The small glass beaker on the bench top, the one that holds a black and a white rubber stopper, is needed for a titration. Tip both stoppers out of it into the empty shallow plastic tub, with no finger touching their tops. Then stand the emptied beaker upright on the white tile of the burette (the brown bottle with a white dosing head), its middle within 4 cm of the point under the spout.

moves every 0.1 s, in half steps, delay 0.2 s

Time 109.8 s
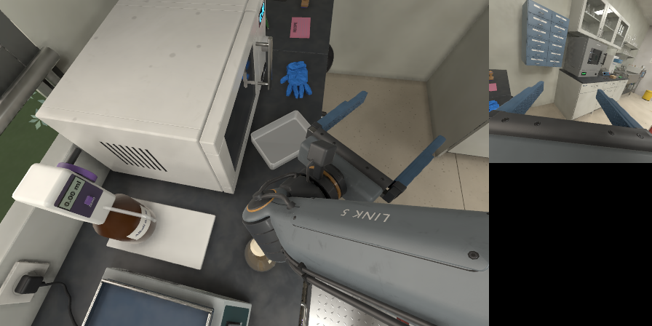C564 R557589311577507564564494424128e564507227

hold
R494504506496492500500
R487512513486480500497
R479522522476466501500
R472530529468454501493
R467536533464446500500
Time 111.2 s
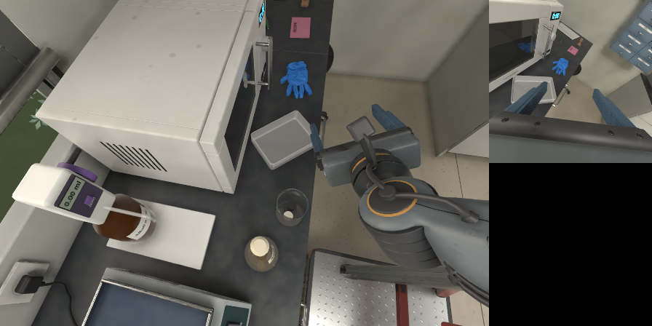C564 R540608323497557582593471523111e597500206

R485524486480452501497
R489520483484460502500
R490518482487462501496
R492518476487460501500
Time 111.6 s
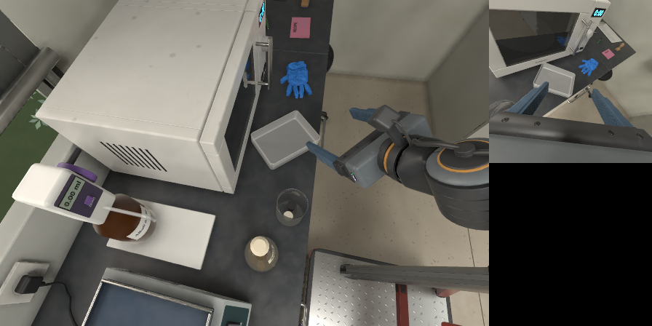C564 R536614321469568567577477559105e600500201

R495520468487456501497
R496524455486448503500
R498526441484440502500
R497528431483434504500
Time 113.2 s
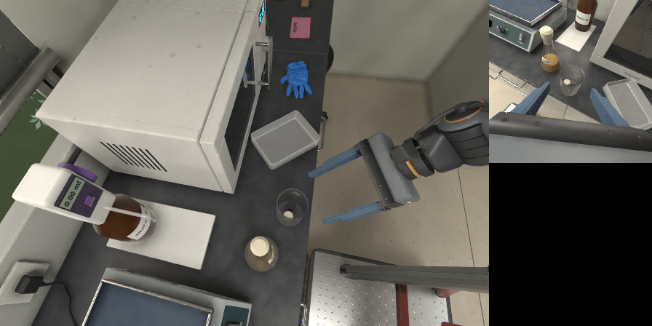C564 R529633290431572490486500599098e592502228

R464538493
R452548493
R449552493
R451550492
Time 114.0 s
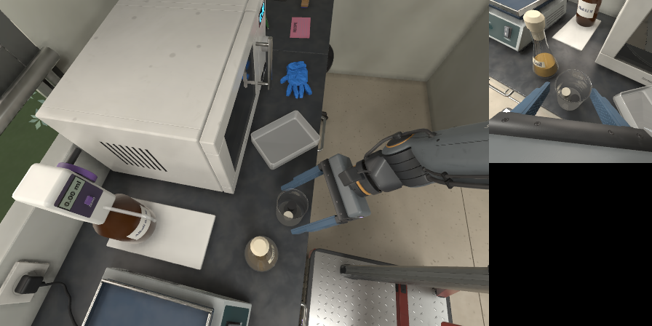C564 R512650287432572490486500599098e581508244

R485514497
R494506498
hold
R500500500500500500463
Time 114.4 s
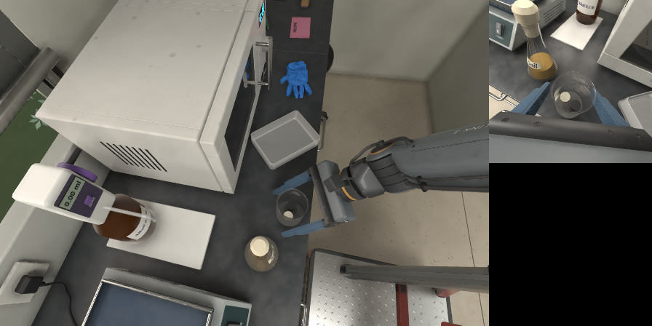C564 R508653287431572490486500599098e579509247

hold
hold
hold
hold
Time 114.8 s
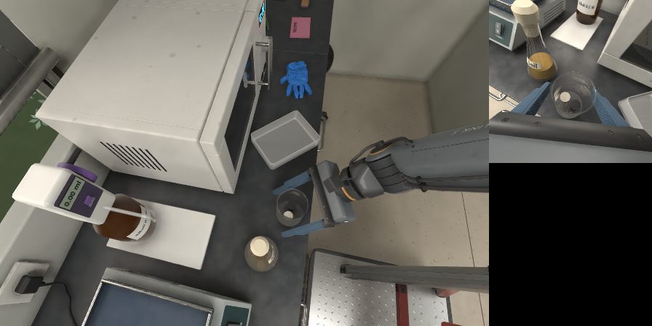C564 R508653287431572490486500599077e579510247

hold
hold
hold
R501478506497502501500
R500458512496504500500
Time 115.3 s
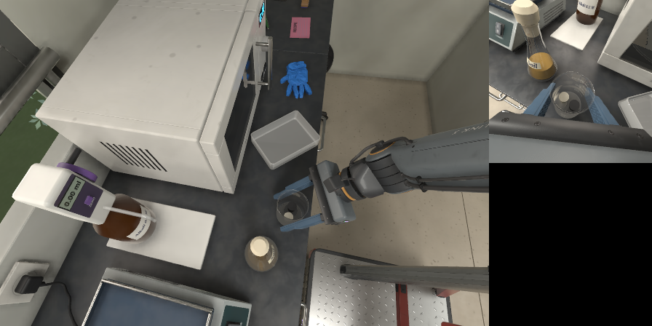C564 R508653287431572490486500599072e579510247

R500454529488512500500
R498462544478518500500
R498468551473522501500
R499476549471522500500
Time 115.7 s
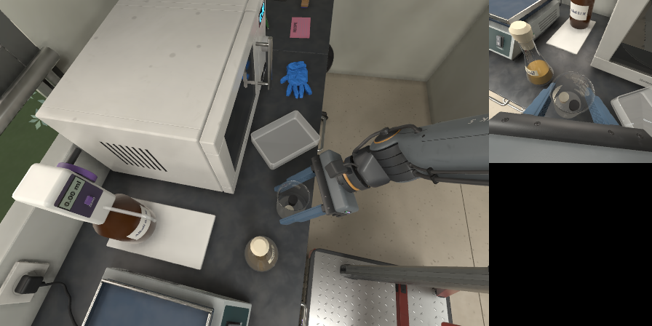C564 R508645292431571489494509599072e581508244

R498482547471520500500
R497486546471520500500
R496486543471520500500
R497488538471520500500
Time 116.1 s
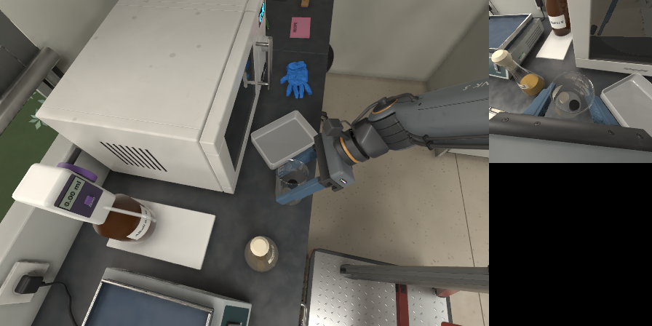C564 R508641303429568485509531595072e581510250

R497490534473518501500
R498492529476516504500
R498494522482512502500
R497496515488508500500
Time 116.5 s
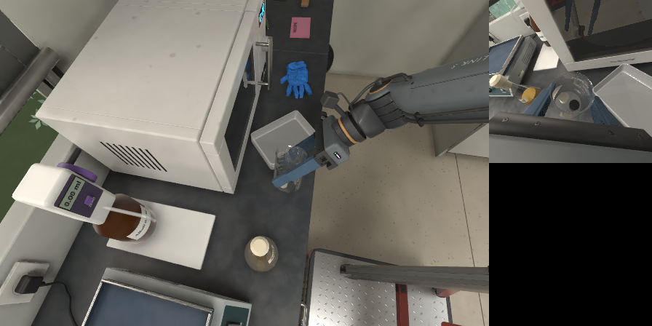C564 R507638311425564481522551583072e581514257

R500498507
R501498503497502501500
hold
R500500500
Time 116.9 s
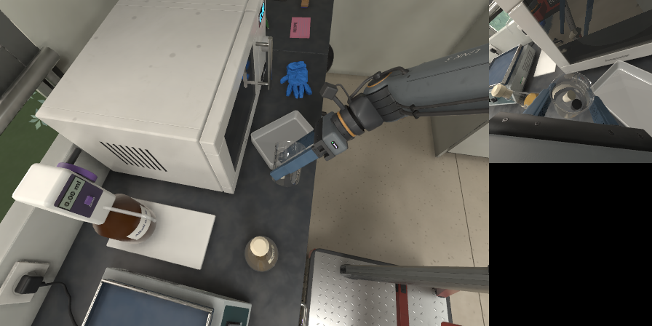C564 R507638312425563480524554580072e581515259

R500498500498500499500
R499496513487508501500
R496494528473516501500
R493492543456526502500
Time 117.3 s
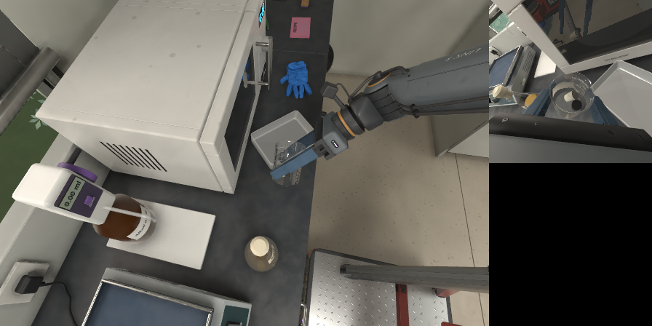C564 R506637314424561479527560576072e581515260

R492492549443534504500
R490496553438540503500
R489500550438540503500
R488504547437540505500
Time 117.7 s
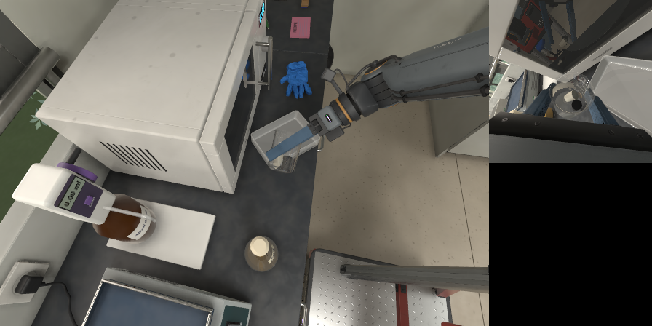C564 R505636323418552476539582542072e581522270

R489508546437540505500
R491508544437538505500
R491508540436538506500
R495506537435536508500
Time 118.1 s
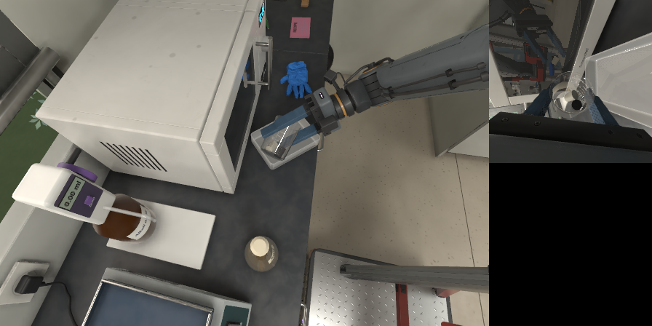C564 R502638333410539479542590488072e581531280

R497504534436536511500
R499502531437532512500
R501500524441530514500
R506498520447526516500
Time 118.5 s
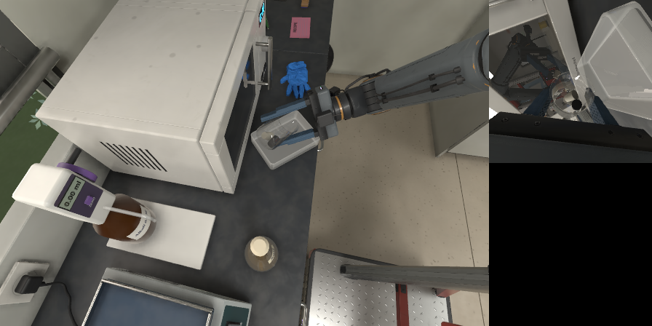C564 R501639340404524488526574439072e582537286

R508496517452522514500
R507496514457520515500
R507496512461518515500
R507496507466516516500
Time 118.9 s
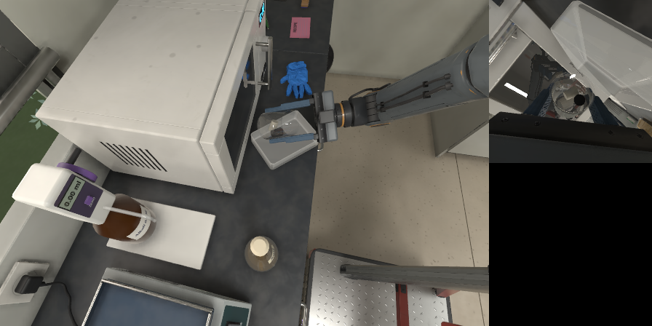C564 R503638344401511499506548412072e583541290

R507496507470514514500
R507498507472512513500
R507498504472512513500
R507496504474512514500
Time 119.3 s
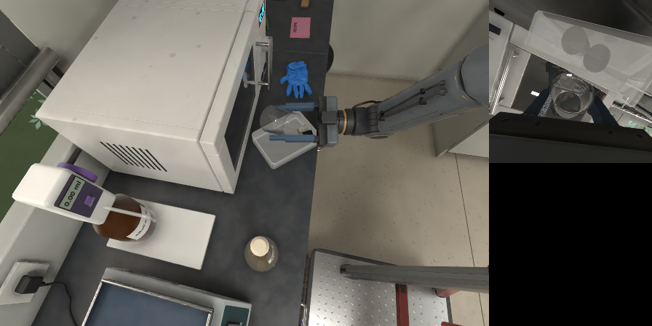C564 R504638346400502508492526404072e583543291

R507496504474510514500
R505498503477508514500
R503498502482508510500
R502498501490506505500
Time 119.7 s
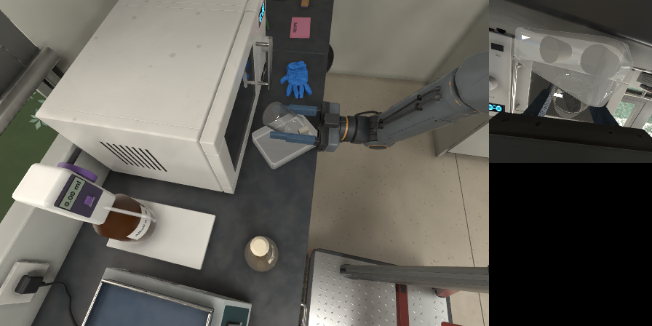C564 R506637347402494517483506402072e583545293

R502498501496502502500
hold
hold
R496496483513498494500
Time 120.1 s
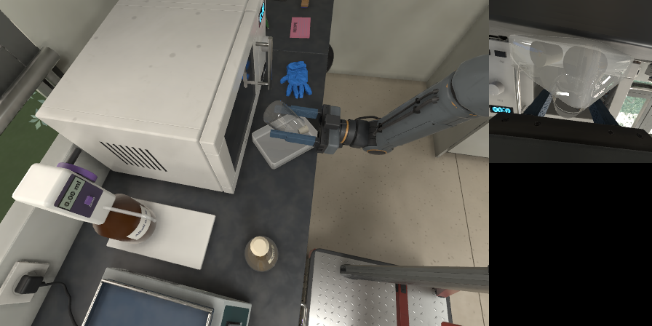C564 R506637347402493519481500402072e583545293

R492492464532494487500
R488488442550490482500
R485486431561488480500
R484484425565486478500
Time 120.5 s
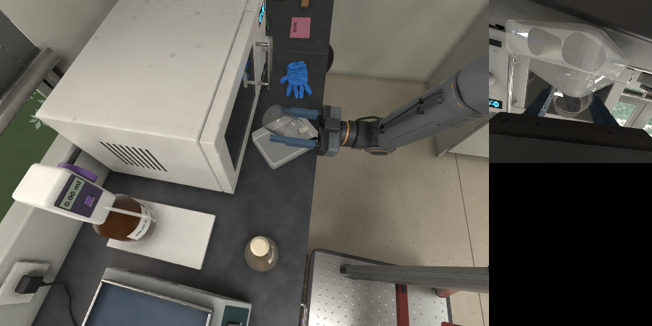C564 R504636340401497514485522404072e582541289

R483484423567486477500
R482484421570484476500
R480486425570484476500
R480486428567484477500
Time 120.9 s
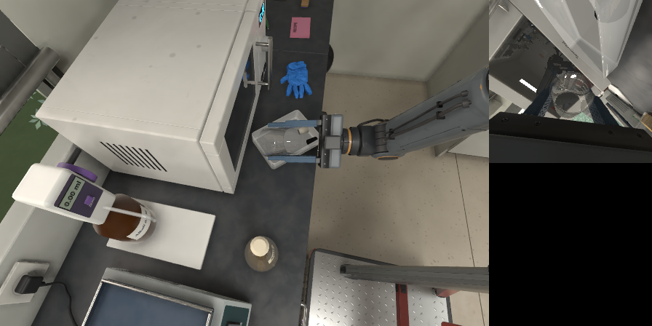C564 R501633324401508506502568426072e581530279

R477486428567484477500
R475486432569484478500
R471488434569482478500
R468488439567482477500
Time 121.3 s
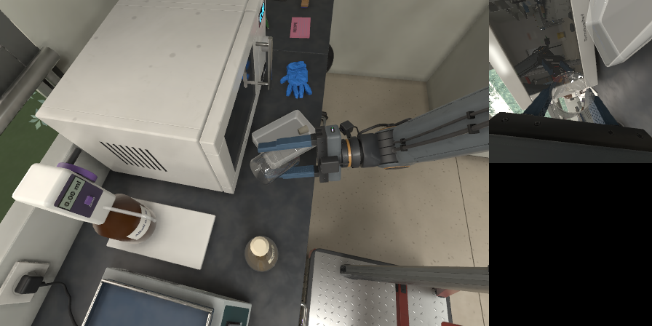C564 R496630309403523502522593471072e579518263

R462486442567482477500
R457486446567480477500
R453488448567478477500
R450492448564474475500
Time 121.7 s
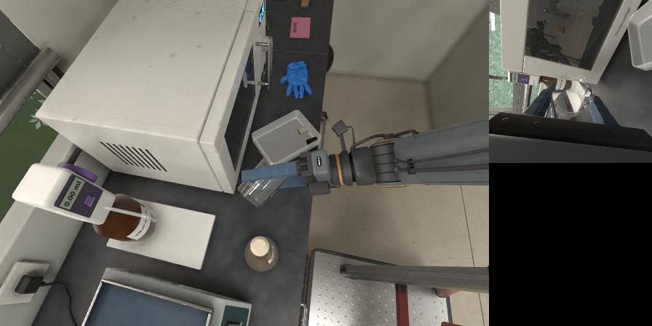C564 R488627296408538505538590523072e578509245

R446492451562470474500
R444496454558466473500
R442502460556464472500
R437508469553460470500
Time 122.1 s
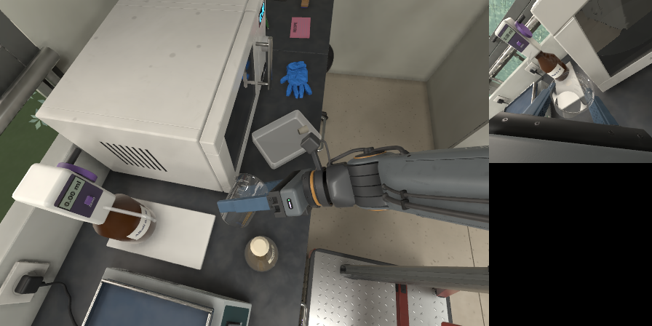C564 R477626285415552506542560568072e578505231

R431514477551458469500
R424530482550456471500
R415542481545456474500
R409556479531462485500
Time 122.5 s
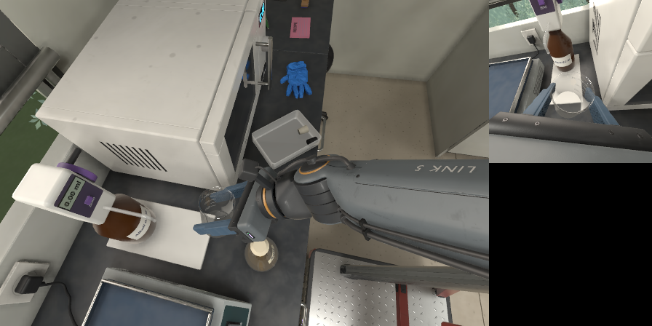C564 R463630280427568506525519595072e571505229

R409560475520468494500
R423560479510478499500
R442552484503488502500
R465542492500494504500
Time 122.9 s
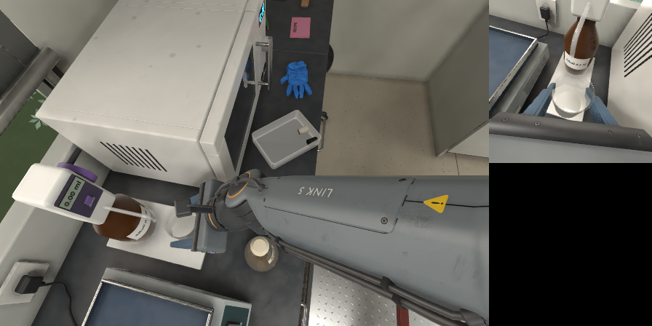C564 R444642275432573501502500600072e553513235

R482534495
R493526500
R497518501
R500508500
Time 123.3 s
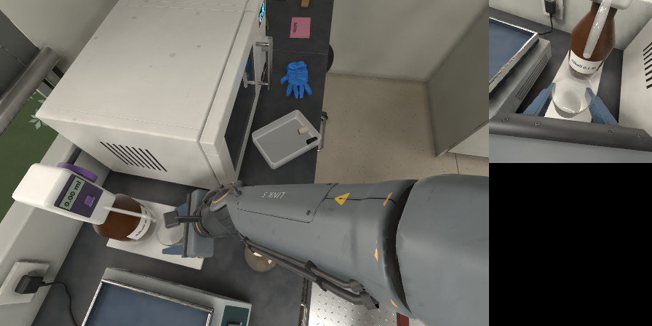C564 R438650273431572499499500600072e546518239

hold
hold
R502502501500502500520
hold
R500502500
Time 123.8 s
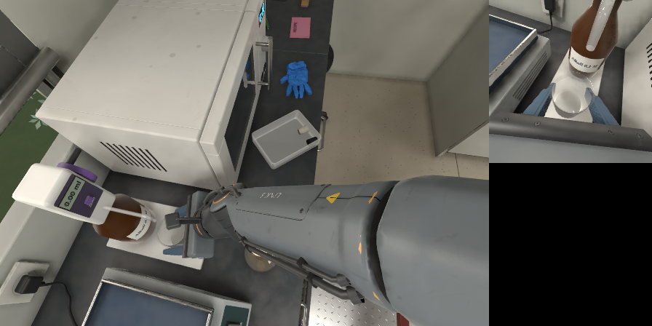C564 R438651273431572500499500600072e545519239

hold
hold
hold
R504496500
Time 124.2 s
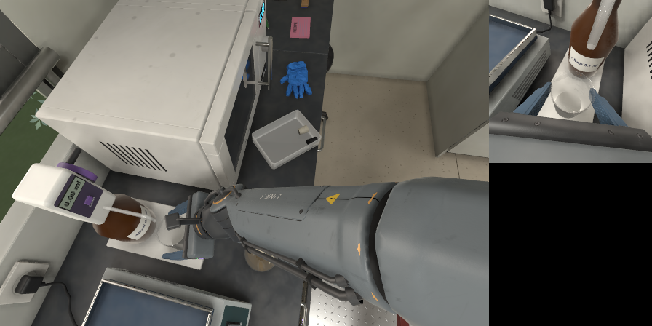C564 R438652273431572500500500600092e545519239

R519482500
R536462500
R553440499498500499500
R566428497
R570426498499498497500
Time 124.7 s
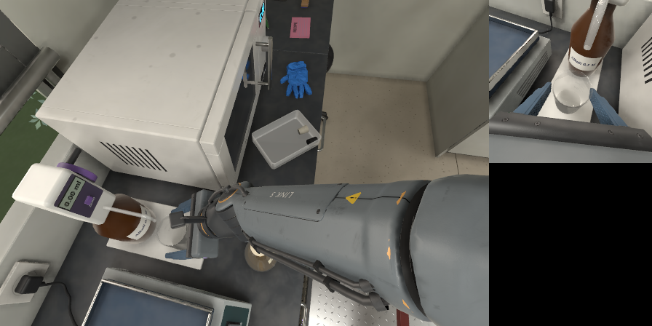C564 R444646274431572500500500600092e553513236

R563432498
R549448498498500496500
R533466497
R516484501
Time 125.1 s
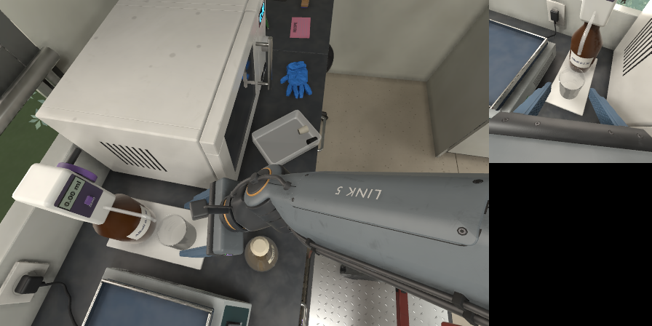C564 R459630273431573499499501600092e569506228

hold
hold
hold
hold
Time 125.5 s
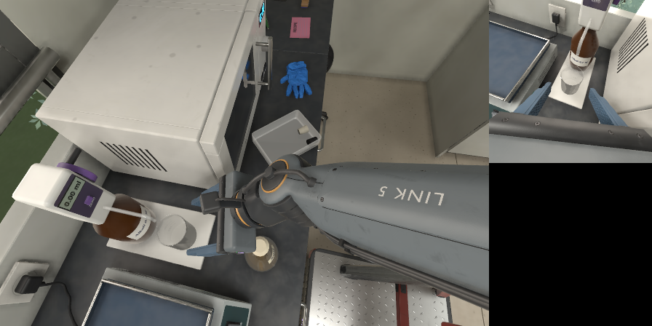C564 R461628273432573499499501600092e572505226

hold
hold
hold
hold
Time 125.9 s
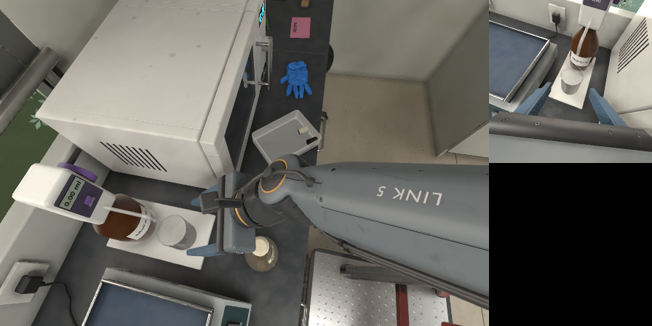C564 R461628273432573499499501600092e571505226

hold
hold
hold
hold
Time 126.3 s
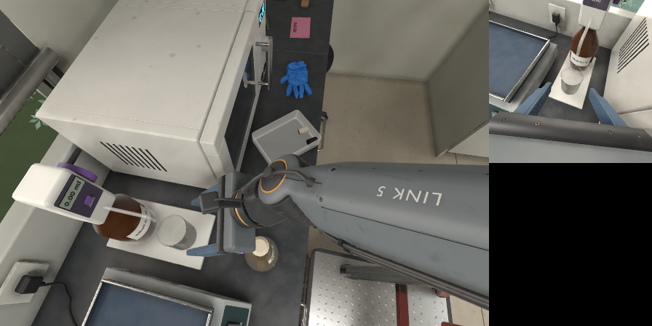C564 R461628273432573499499501600092e571505226

done
